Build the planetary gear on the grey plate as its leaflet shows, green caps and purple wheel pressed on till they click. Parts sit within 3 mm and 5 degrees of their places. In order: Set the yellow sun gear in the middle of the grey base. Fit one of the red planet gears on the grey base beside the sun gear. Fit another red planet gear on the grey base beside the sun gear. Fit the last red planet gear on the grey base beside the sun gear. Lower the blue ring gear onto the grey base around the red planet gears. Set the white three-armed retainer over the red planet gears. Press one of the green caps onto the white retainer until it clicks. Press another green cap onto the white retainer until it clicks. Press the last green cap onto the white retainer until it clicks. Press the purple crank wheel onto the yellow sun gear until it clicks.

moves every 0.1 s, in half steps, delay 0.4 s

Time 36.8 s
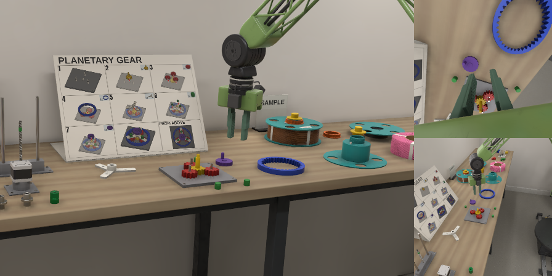C515 R525613674499600500590500457029e592475616

R539530508500472500500
R530522505499480499500
R516512503500488500500
R507506501500496500500
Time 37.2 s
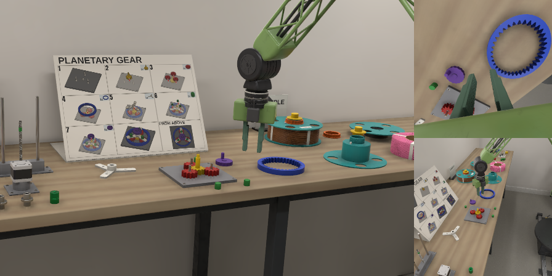C515 R535622676500600500598500482029e595476620

hold
hold
R500510500
R499522499
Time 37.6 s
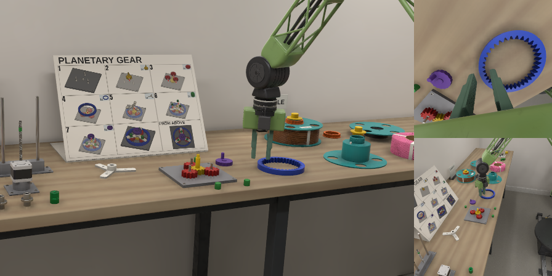C515 R541626677499600500600501495029e596476623

R499528499
R500522500
R499514501
hold
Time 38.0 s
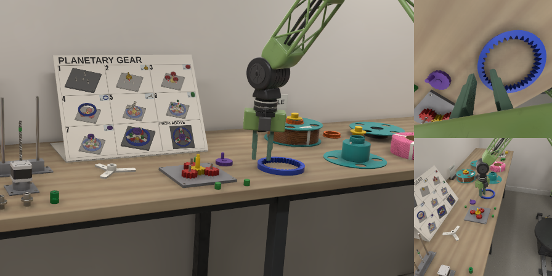C515 R541628677500600500600500495029e596477624

R500502500
R501500499500500500471
hold
R500500500
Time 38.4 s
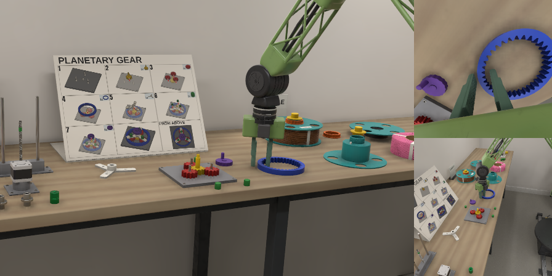C515 R541632677500600500600500495029e594479626

hold
hold
hold
hold
hold
